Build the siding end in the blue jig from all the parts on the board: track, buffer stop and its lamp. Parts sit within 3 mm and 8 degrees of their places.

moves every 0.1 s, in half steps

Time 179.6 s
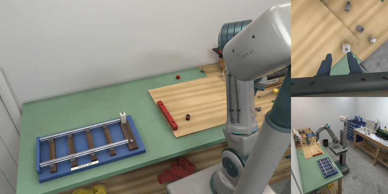C540 R625689469507598517593499463036e569582405

R545536505
R519522503502502498500
hold
hold
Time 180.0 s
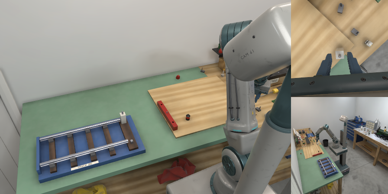C540 R629693470508598517592499462036e571585411

R500500500
R500504500
R497518494498502500500
R496532490
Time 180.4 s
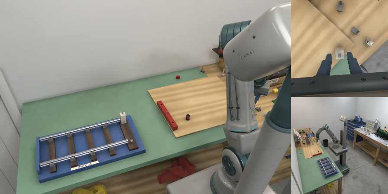C540 R628695469508598516592499461036e571585412

R499540494
R500540498
R500534500
R500526500
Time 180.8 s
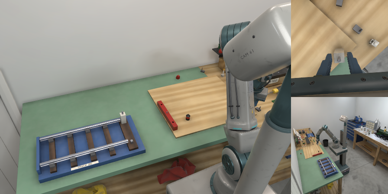C540 R628704469508598516592499461036e573588416

R500518500
R500512500
hold
hold
R500498500500500500464
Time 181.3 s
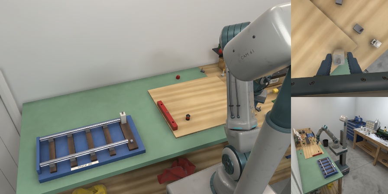C540 R628706469508598516592499461036e574589418

hold
R500500500
hold
hold
hold
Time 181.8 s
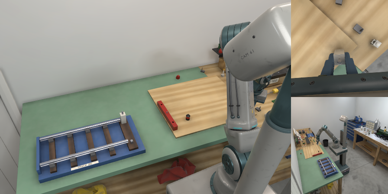C540 R628706469508598516592499461023e574589417

hold
hold
R491476497
R478452491500496500500e476478463
R453442481500490500500
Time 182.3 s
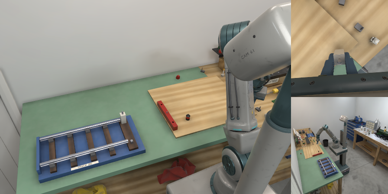C540 R626701468508598516593499462023e571586413

R425446473500486500500
R410456466500486500500
R401470463498484500500
R399484461498484500500e489474419
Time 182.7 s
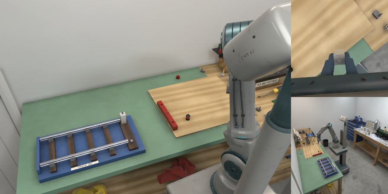C540 R607691461506598517596499473023e566578394

R399490461498484500500e496478424
R397494462500484500500
R397498462500484500500
R397500462498484500500
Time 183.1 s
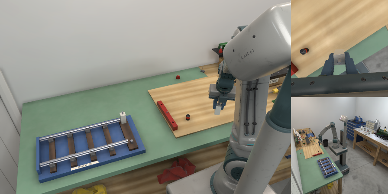C540 R582690452504598518599499486023e568573379

R397500462498484500500e532492461
R397500462500484500500
R397500462500484500500
R397500462500484500500
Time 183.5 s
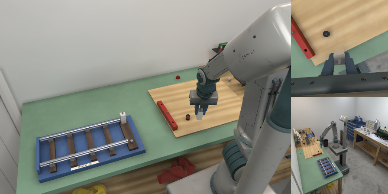C540 R559690444502598519600498498023e577572372

R395498462500484502500
R395498462498484502500
R397498463498486500500
R395500462500486500500
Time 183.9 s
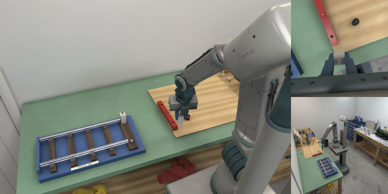C540 R536690436500598518600498509023e571572371

R397500462500484502500
R397498463498484502500
R397500463498484502500
R397502462500484500500
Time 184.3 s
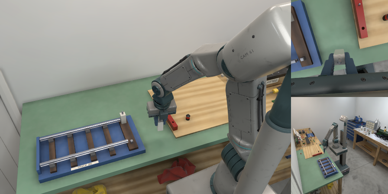C540 R513690428497598518598499521023e559574366

R397502462500484502500
R397504462500484502500
R401506465500484500500
R421510472498488500500
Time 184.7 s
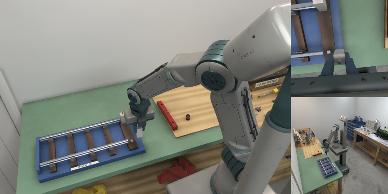C540 R491691420496598518595498533023e545578362

R444512480498494502500
R472508490
hold
hold
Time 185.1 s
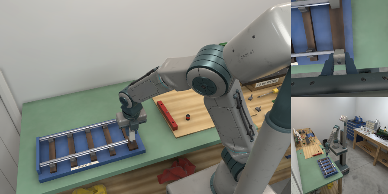C540 R486693418494598517594499534023e540580361

hold
hold
hold
R498510502502498500500
R496518503
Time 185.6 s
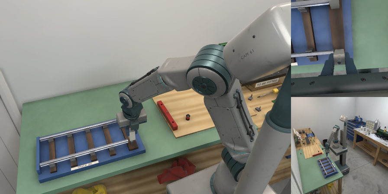C540 R486694418494598518594499534023e540581361

R496520503502500500500
R498516500
R500514500
R500516500
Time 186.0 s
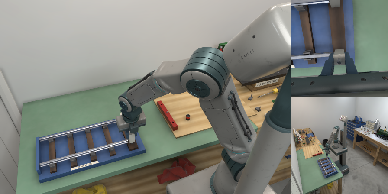C540 R485698419495598518594499534023e536582361

R500516500
R500514500
R500508500
hold
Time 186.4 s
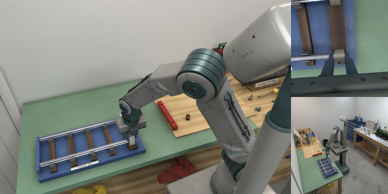C540 R485700418495598518594499534023e535583362

hold
R502500502500500500510
hold
R500500500
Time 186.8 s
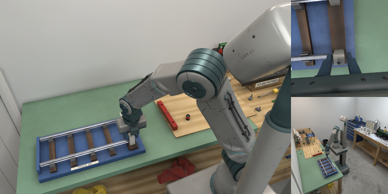C540 R485701419494598518594499534033e535583362

hold
R500500500
hold
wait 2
R500478500
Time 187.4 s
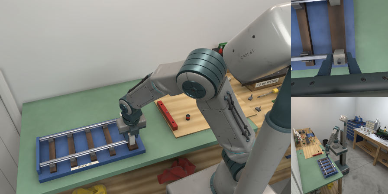C540 R485701419495598518594499534033e535583362

R502452502e529486489
R511430506498500498500
R523424517493500497500
R546444537491500497500
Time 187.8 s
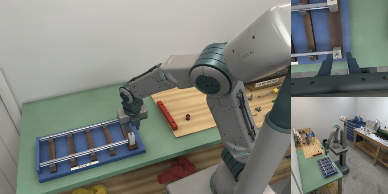C540 R488687420496599516594499534033e544579362

R565470555493498497500
R574488561493500497500
R575496563493500497500
R575500563493500497500
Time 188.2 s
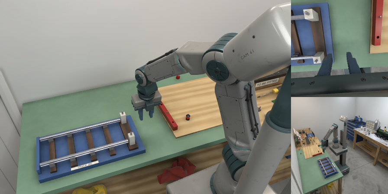C540 R503683433498599511594498535033e551576369

R574500561494500499500
R574500561493500497500
R574502561493500497500e487506530
R572512562493500497500e477512536
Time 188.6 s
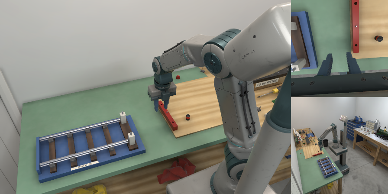C540 R520683446499600506594499535033e551577375

R568528556493500497500
R549556541493500497500
R525576520496500499500
R507572507498500498500
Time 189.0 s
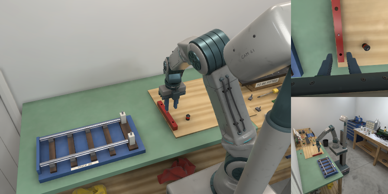C540 R531694455501600500594499535033e543582386

R502554502
R500528500
hold
hold
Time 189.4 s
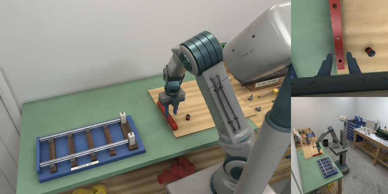C540 R531702455502600500594498535033e539585390

hold
R497514509500500502500
R496528513503498504500
R496534511
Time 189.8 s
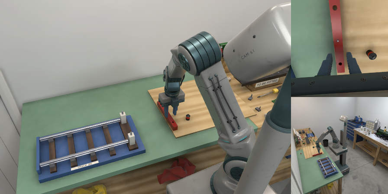C540 R531705457500600501593499536033e538586392

R498532502
R500528500
R502520500
R500514500
